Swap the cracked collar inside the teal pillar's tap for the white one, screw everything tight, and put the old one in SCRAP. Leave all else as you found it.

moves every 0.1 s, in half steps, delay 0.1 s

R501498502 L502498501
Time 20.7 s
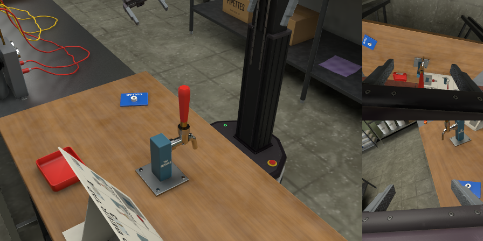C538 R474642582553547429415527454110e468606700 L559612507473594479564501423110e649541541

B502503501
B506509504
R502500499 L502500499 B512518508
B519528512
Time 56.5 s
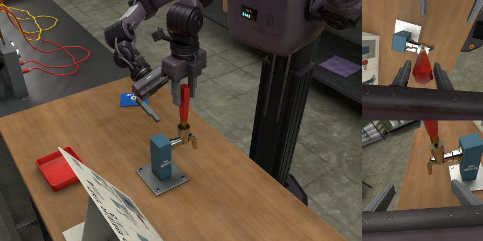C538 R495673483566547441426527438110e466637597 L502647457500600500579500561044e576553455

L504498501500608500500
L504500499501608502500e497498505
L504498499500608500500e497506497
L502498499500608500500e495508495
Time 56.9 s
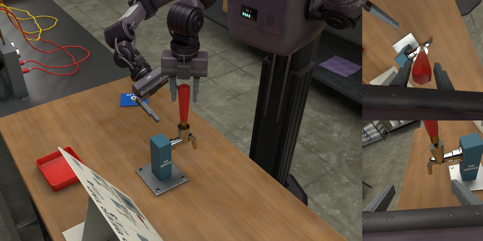C538 R495673483566547441426527438110e466637597 L502647457500600500598500482044e576550458

L502498499500608500500e496504499
L502500501500608500500e496502501
L504498501500608500500e496504499
L504498501500608500500
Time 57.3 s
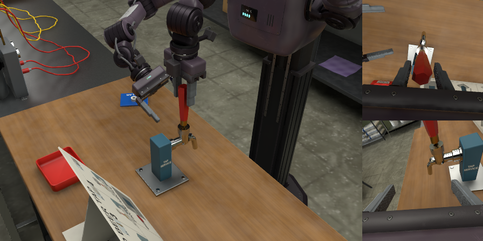C538 R495673483566547441426527438110e466637597 L502647457500600500553500415044e576550458

L502498499501608502500e497498505
L502498501501608502500e497506497
L504500501500608500500e495508495
L504500499500608500500e494504500
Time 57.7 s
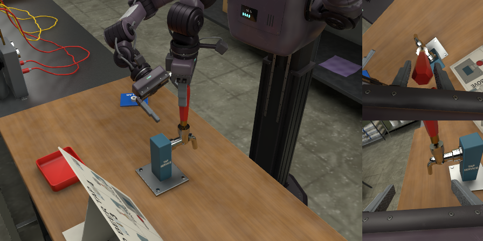C538 R495673483566547441426527438110e466637597 L502647457500600500473500404044e576550458

L504500499500610500500e494502502
L504498501500608500500e494504500
L502498501500604500460e494502502
L502498499500586500460
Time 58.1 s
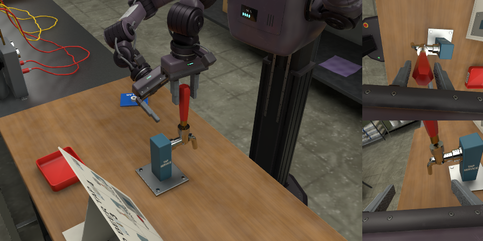C538 R495673483566547441426527438110e466637597 L502647457500600500410500456044e576550458

L504498499500562500460
L504500501500532500500
L504500501500510500500
L504498499500502500467
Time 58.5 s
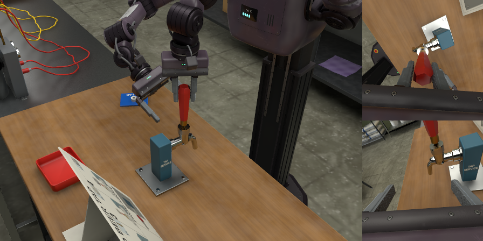C538 R495673483566547441426527438110e466637597 L502647457500600500400500493031e576548460

hold
hold
hold
L504498501500474500500
L502498501500444500500
